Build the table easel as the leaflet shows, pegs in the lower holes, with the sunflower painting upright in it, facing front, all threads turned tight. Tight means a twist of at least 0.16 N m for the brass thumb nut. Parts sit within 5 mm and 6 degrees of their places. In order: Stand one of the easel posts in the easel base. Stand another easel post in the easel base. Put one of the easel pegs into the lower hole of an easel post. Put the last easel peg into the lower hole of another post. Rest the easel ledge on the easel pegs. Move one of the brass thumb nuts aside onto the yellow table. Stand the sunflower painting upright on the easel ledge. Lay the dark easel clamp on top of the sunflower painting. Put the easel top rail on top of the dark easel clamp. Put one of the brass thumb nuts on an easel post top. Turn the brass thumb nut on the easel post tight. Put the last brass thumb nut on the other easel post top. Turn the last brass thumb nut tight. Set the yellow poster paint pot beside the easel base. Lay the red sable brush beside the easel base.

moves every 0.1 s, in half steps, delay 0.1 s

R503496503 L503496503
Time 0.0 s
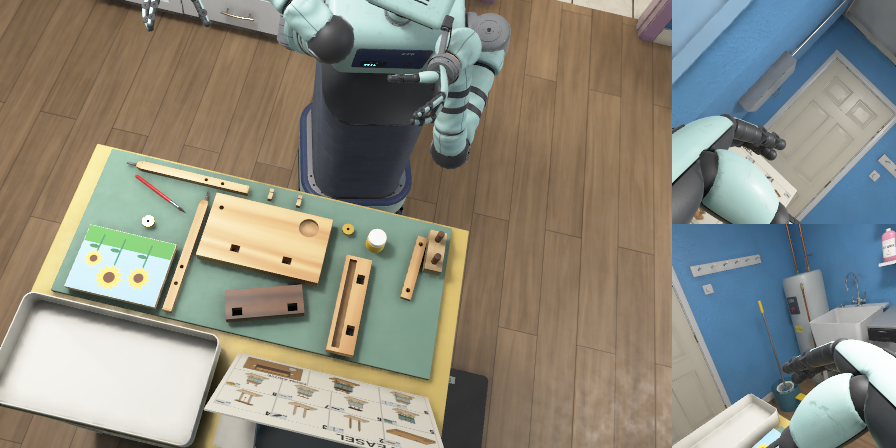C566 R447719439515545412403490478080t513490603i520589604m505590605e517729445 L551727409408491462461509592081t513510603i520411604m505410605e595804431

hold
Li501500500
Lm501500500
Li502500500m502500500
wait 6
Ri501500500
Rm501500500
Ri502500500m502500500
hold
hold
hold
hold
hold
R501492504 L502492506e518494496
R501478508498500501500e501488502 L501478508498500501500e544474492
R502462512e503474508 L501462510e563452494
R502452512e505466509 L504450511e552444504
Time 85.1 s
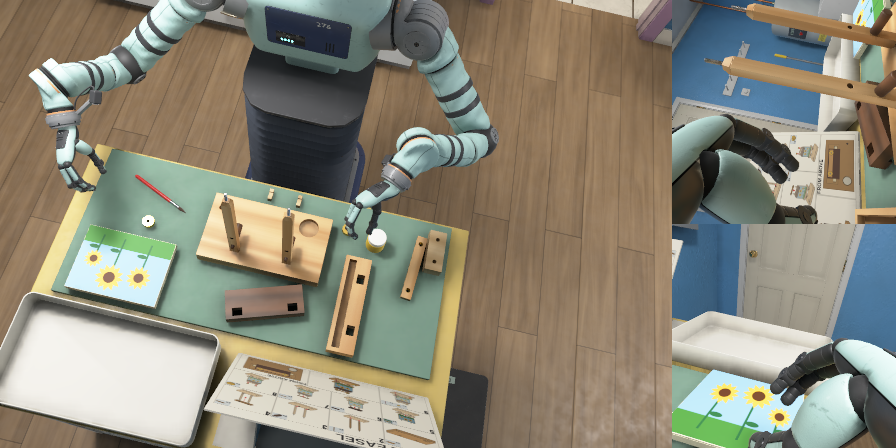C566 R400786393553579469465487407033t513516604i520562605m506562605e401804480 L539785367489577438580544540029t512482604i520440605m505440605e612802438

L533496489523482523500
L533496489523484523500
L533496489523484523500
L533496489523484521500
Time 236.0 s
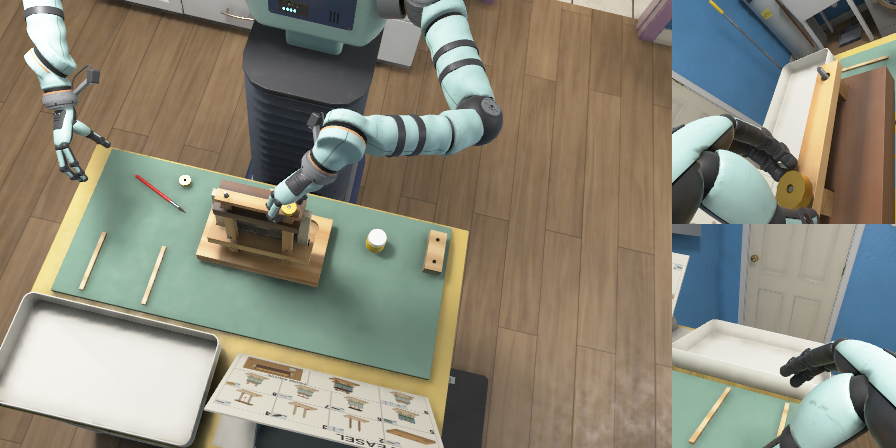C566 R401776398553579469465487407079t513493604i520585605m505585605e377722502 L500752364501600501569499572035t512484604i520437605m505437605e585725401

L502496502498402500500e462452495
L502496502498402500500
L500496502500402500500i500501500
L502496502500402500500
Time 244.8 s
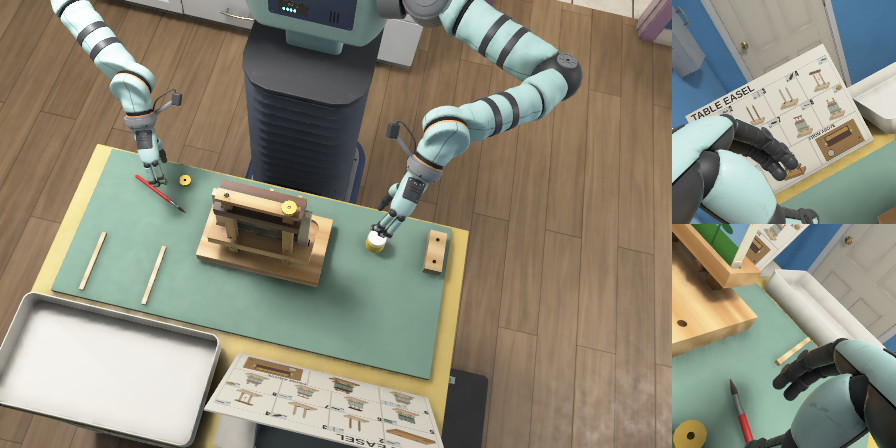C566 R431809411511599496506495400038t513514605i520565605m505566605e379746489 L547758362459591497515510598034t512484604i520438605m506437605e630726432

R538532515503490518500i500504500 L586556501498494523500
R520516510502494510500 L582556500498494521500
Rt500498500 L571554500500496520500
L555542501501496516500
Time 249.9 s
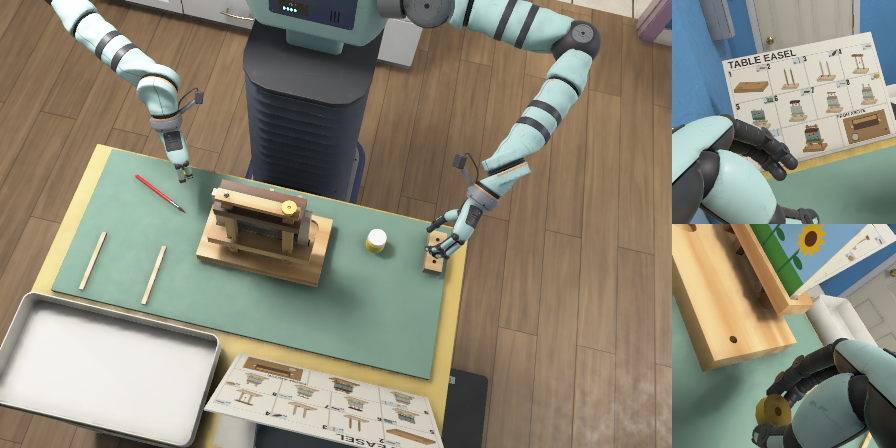C566 R442799409500600499528499404021t513522604i520555606m505556605e380741480 L572776360439579494507512599034t512484604i520438605m506437605e638725446

R520400478500478500500t501515496i499492498
R520400476500476498500t501516495m499492497
R518400476500476498500
R520400476500476500500i498492497
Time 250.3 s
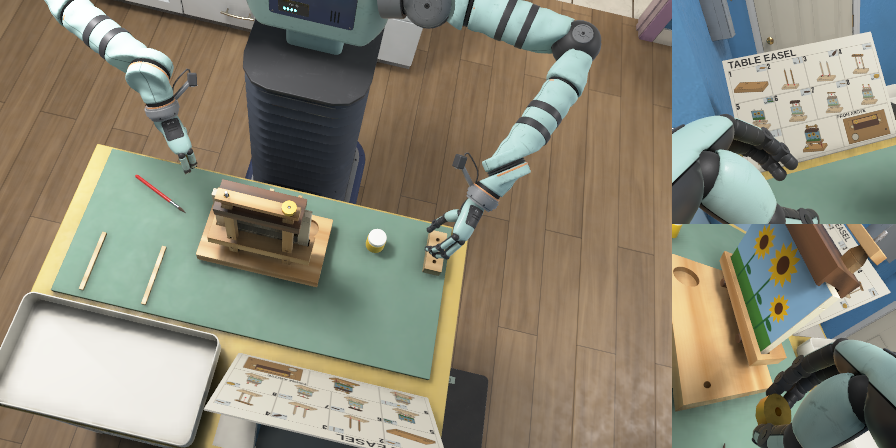C566 R446778403500600499545499411020t513523604i521555606m505556605e381730475 L572776360439579494507512599034t512484604i520438605m506437605e638725446

R523402471500474500500
R526406468500470498500
R528412466500466498500
R529416464500466500500
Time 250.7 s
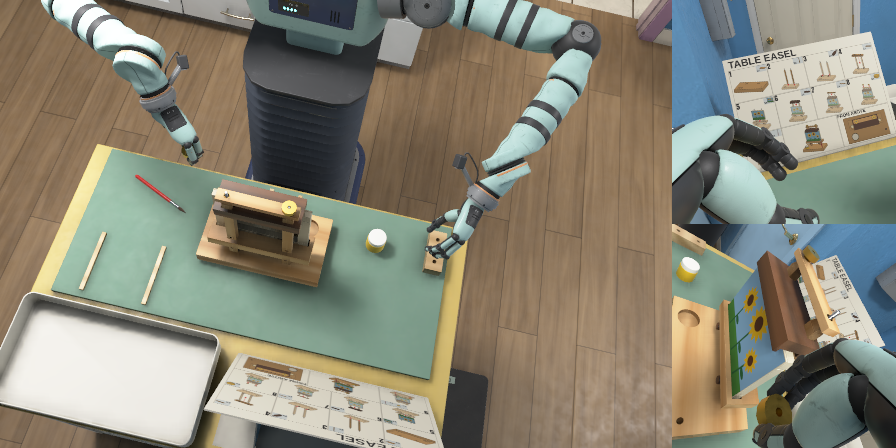C566 R452758396501600499564499423020t513523604i520555605m504556605e385723466 L572776360439579494507512599034t512484604i520438605m506437605e638725446

R531422463498466500500
R531430463498466500500
R529444464498464500500
R530460466498464498500
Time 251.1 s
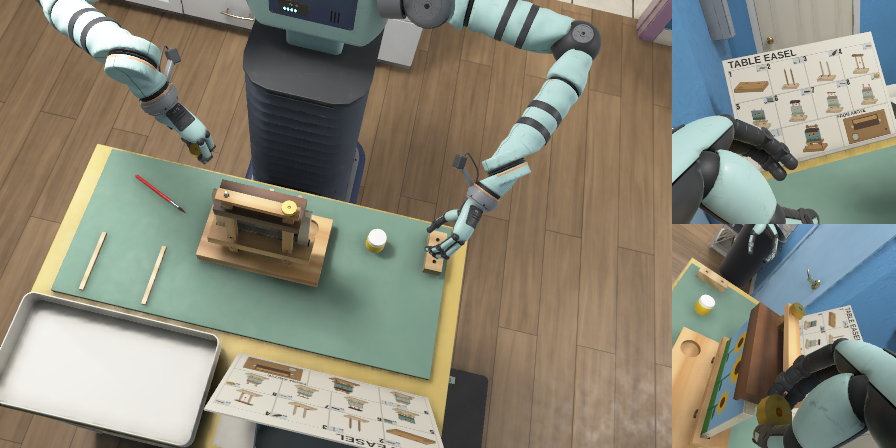C566 R459742386501600499584499446020t513523604i520555605m504556605e394719453 L572776360439579494507512599034t512484604i520438605m506437605e638725446

R529478464500466498500
R529490462500466500500
R529500464498466500500
R529508464498466500500
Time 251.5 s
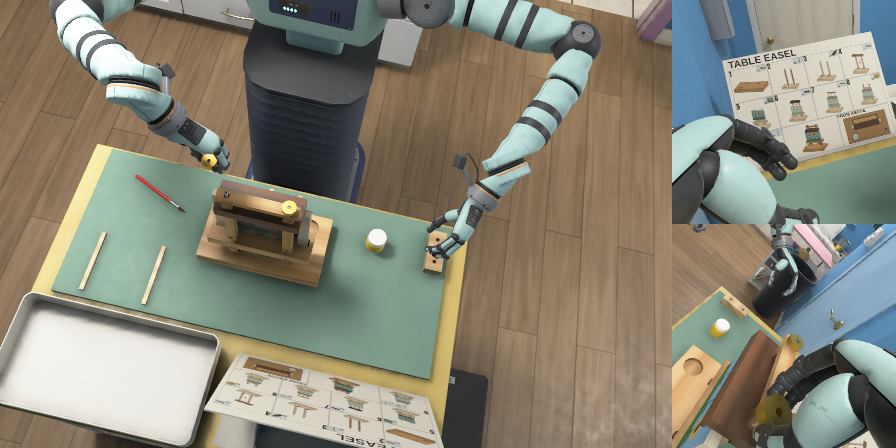C566 R466741377501600499596498471020t513523604i520555605m504556605e405721442 L572776360439579494507512599034t512484604i520438605m506437605e638725446

R528512466498468500500
R525514471498472500500
R515520483498482500500 L497496505
R507522495498492500500
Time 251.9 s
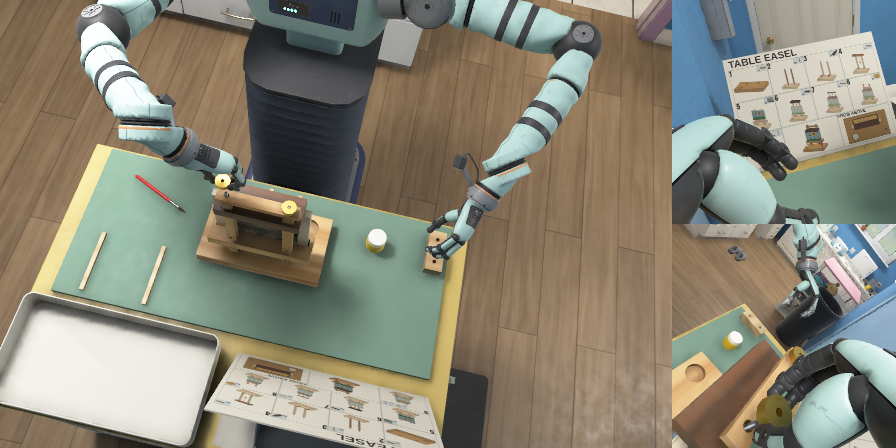C566 R471745371502600499599498488020t513523604i520555605m504556605e416723434 L572776360439579495507512599034t512484604i520438605m506437605e638725446

R500514502 L497496505498500500500
R496502503498500500500
L498496502
hold
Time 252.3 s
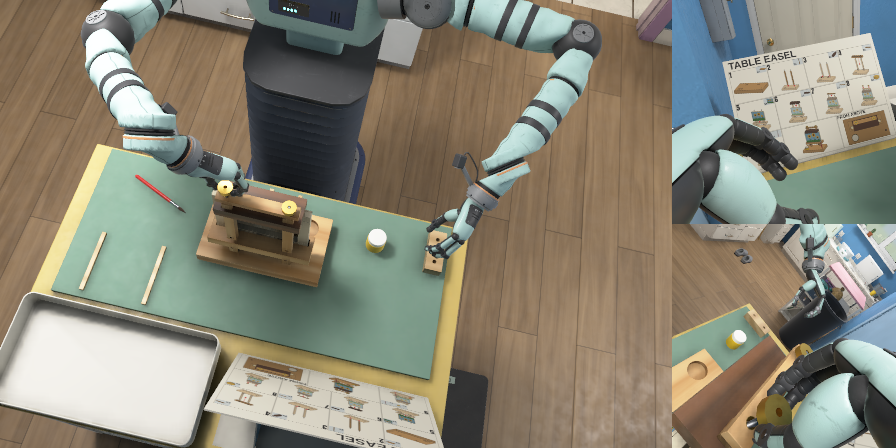C566 R471747371501600498599499489020t513523604i520555605m504556605e416724434 L572776361439579494506513599034t512484604i520438605m506437605e638725447

R501498504
R499504504496500501500
R496508503494500499500
R495510503494500499500
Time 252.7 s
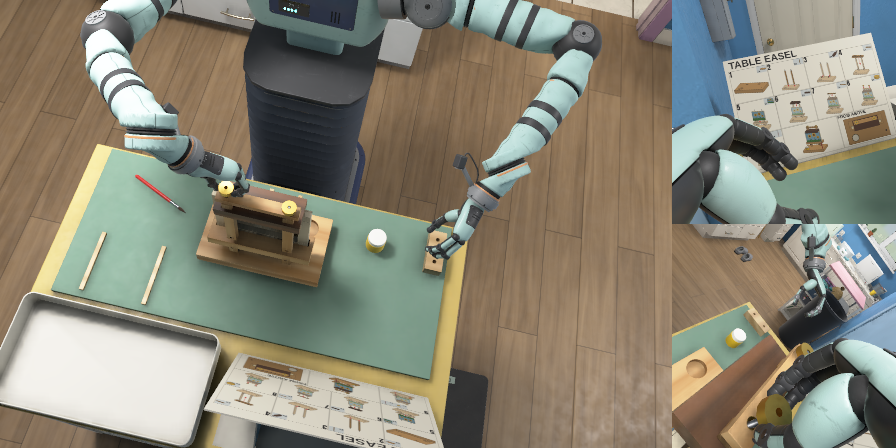C566 R471748370501600496599498489020t513523604i520555605m504556605e415725434 L572776360439579494507513599034t512484604i520438605m506437605e638725447

R497508505
R498504502500500500500
R498498502
hold
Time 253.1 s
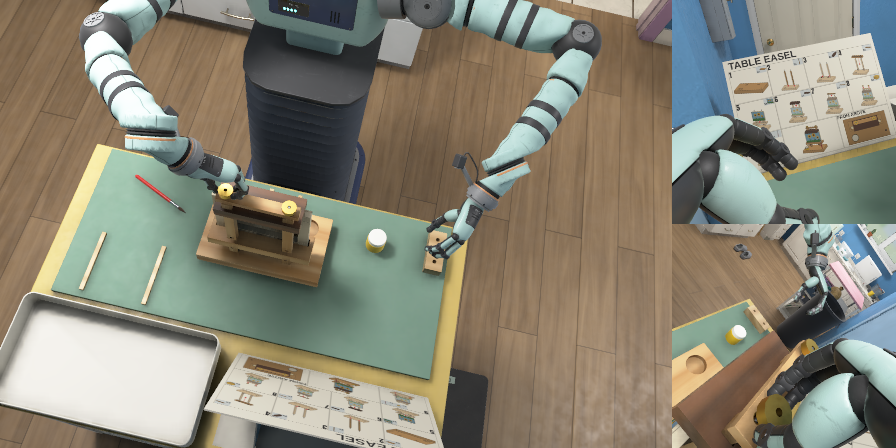C566 R471750370501600495599498489020t513523604i520555605m504556605e414727434 L572776360439579494507513599034t512484604i520438605m506437605e638725447

hold
hold
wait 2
R497496505
hold
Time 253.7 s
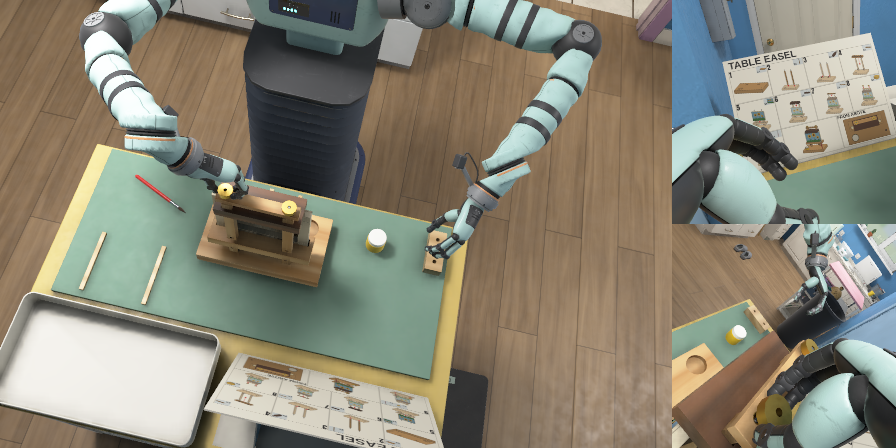C566 R470750371501600495599498489020t513523604i520555605m504556605e414726434 L572776360439579494507513599034t512484604i520438605m506437605e638725447

hold
hold
R498502502504500501500t500515496i499492498m501492497
R498506502509506502500
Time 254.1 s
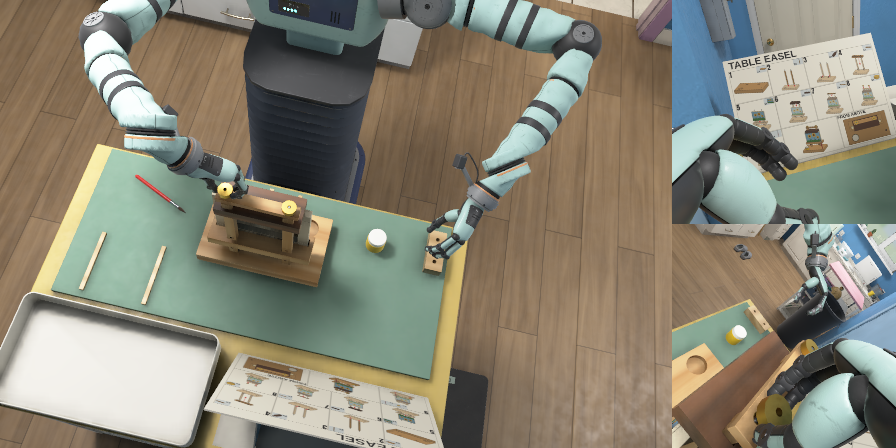C566 R470750371501600496599499489020t513523604i520555605m505556605e415726434 L572776361439579494507513599034t512484604i520438605m506437605e638725447

R498504502506540501500t500513496i499493498m501493497
R499500504502576500500
R497496505500592500500t502512497i499494499m500494498
R497496505500594498500t503512497i499495499m499494498
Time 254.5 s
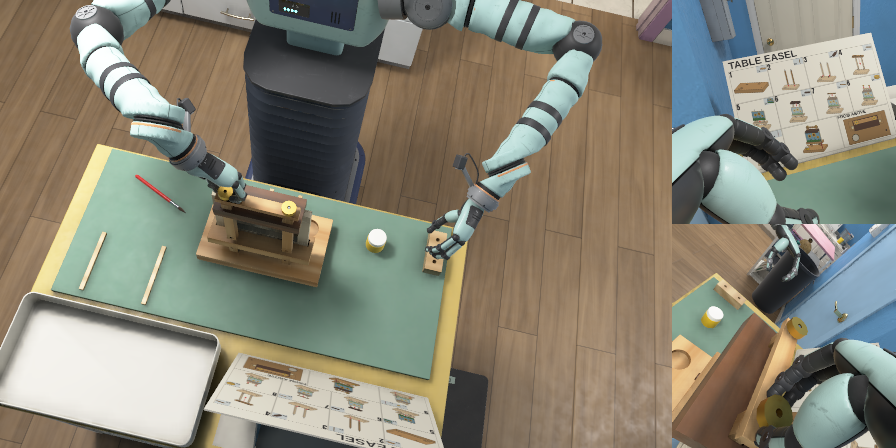C566 R471751371499600500583501445021t511522604i520555605m506556605e408724439 L572776360439579494507513599034t512484604i520438605m506437605e638725447

R499496504500594498500t504513497i499494499m499493498
R500498502500596498500
R500498500500596500500t503512497
R498496502498594500500t502511497i499494498
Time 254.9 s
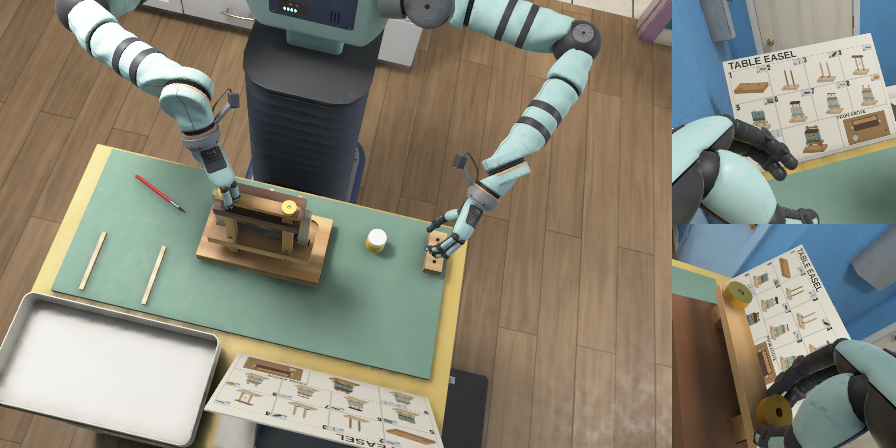C566 R471751370500600500518500402021t512522604i520555605m505556605e407713441 L572776361439579494507513599034t512484604i520438605m506437605e638725447

R498496502498594500500m500494498
R498498502500596500500t502510498
R496496503500596500500m500495498
R496496503498596502500t503512497m500494498
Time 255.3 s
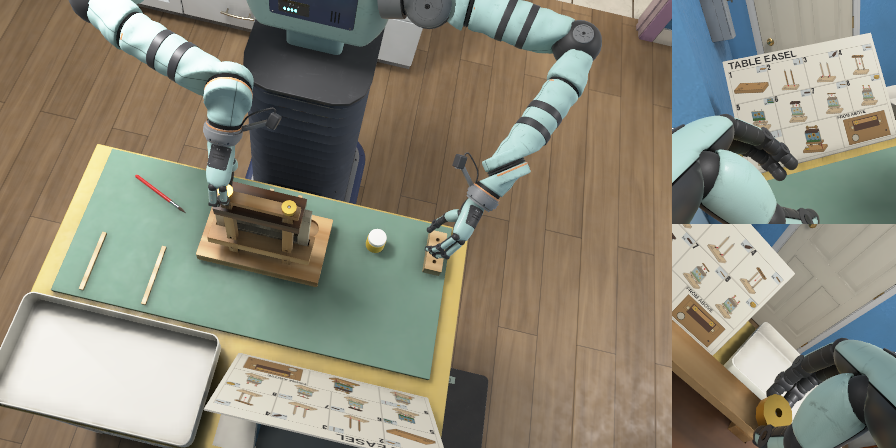C566 R471751370501600500449501414021t512521605i520555605m505556605e420701437 L572776360439579494506513599034t512484604i520438605m506437605e638725446

R498496502500596502500
R498496502500590502500t502510498i499496499m500496499
R496494503498558502500t500503500i500499500m500499500
R496494503498518502500t500499500i500501500m500501500
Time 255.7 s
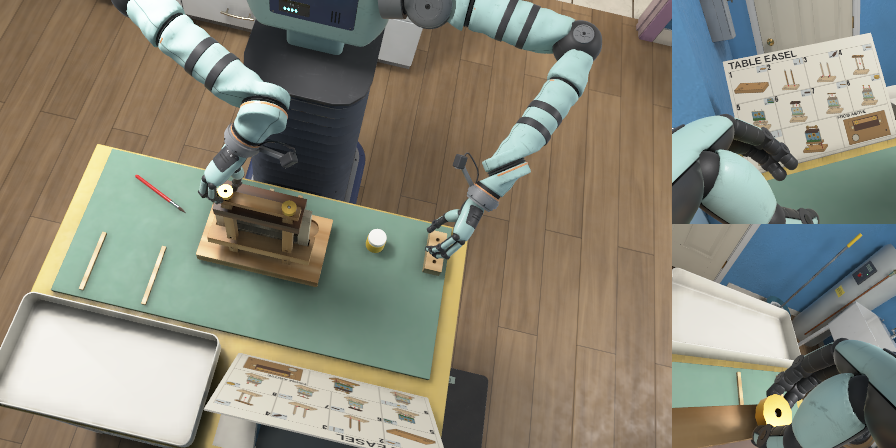C566 R471751370500600500413500451022t513521605i520555605m506556605e437693433 L572776360439579494507513599034t512484604i520438605m506437605e638725446

R495496505500462500500t500499500i500501500m500501500
R495496505500414500500t500498500i500502500m500502500
R497496505500394500500t500498500i500502500m500503500
R499498504500390500500t500495500i500506500m500505500
